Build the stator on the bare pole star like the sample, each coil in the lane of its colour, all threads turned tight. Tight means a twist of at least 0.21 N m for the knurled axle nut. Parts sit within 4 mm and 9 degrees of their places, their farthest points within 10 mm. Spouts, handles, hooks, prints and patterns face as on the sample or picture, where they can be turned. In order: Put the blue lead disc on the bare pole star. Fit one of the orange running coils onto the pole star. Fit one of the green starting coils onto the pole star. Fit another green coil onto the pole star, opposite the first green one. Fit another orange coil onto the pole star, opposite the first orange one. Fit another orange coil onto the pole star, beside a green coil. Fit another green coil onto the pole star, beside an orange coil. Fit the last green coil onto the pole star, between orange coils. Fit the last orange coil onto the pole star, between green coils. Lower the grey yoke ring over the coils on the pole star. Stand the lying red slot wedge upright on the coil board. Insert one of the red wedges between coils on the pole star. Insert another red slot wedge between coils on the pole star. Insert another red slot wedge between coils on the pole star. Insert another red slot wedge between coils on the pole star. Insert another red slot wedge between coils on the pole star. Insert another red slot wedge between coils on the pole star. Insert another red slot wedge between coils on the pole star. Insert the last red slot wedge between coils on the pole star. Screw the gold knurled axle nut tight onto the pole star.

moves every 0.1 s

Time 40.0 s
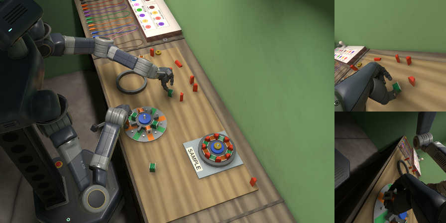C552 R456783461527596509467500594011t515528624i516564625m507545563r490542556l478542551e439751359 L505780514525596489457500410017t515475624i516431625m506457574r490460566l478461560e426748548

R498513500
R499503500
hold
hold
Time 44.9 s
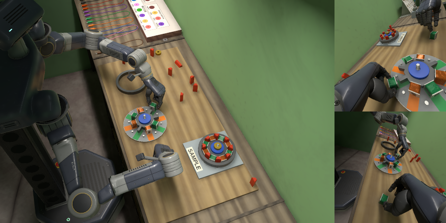C552 R489780411472596502506500600017t515524624i515570626m506543574r490540566l478539559e437738351 L487787490488596475410500543010t515471624i516435625m506455563r490457555l478458551e410750564

Lt503482495
R499499500
R499500500t500498500i500502499 L499500501499500500500
R499504500 L499503500497499501500
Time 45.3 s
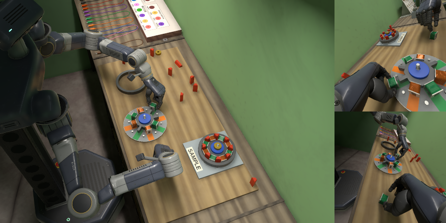C552 R489780411472596502506500600018t515523624i515570625m506543574r490540566l478539559e437738351 L487788490488596474409500542010t515471624i516435625m506455563r490457555l478458551e410751564

R498510501 L499505499495497503500
R498518501 L498504498
R499523500 L496502496498499501500
R499519500e499507503 L495501493e501499499
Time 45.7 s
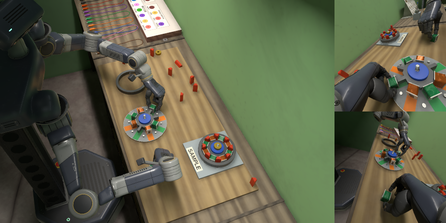C552 R489789411472596502506500600020t515522624i515572625m506543574r490540566l478539559e436742352 L486789488486594469408499540010t516471624i516435625m506455563r490457555l478458551e409753564

R498513501e499503501 L494501491500500500500
R499506500 L493501489
R499501500 L492501487
L492501486
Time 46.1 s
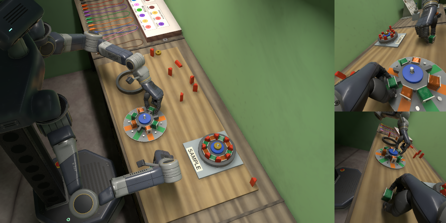C552 R489791411472596502506500600020t515522624i515572625m506543574r490540566l478539559e436743352 L485789485487594470408500540010t514470624i516435625m506455563r490457555l478458551e410753563

L492501487
L494501491
Lt505482494i502517495
L498500498
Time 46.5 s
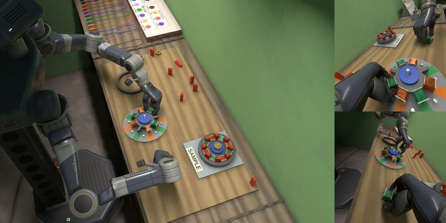C552 R489791411472596502506500600020t515522624i515572625m506543574r490540566l478539559e436743352 L483789482486594470408499540010t514470624i516435625m506455563r490457555l478458551e410753562

L499500500
L499500500
hold
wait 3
R499500500t500505500i500497500 Lt502491498i501509498
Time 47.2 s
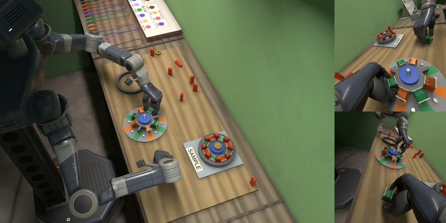C552 R489791411472596502506500600020t515522624i515572625m506543574r490540566l478539559e435743352 L484789483486594470408499540010t515470624i516435625m506455563r490457555l478458551e410753562

L499499500t499500500i500501500
R499500501t500505500i500497500 Lt500502500i500499500
R499500501t500504500i500497500 L499499501t500502500i500497500
Rt500504500i500497500 L499498502t500502500
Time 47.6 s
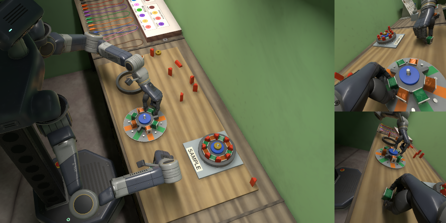C552 R489792411472596502506500600012t515528624i515568625m506543574r490540566l478539559e436743352 L484789483486594470408499540014t515473624i515432625m506455563r490457555l478458551e410753562

Rt500504500i500497500 L499496502
Rt499500500i500501500 L501488505t500502500m500500502r500501501l500501501
Rt500506498i501494499m500500499 L502480512500499500500m500501506r500501502
R499495501t501513496i502487497m500500497r500500497l501500498 L499476528500493500500m500500506r500502506l501502505e491489515
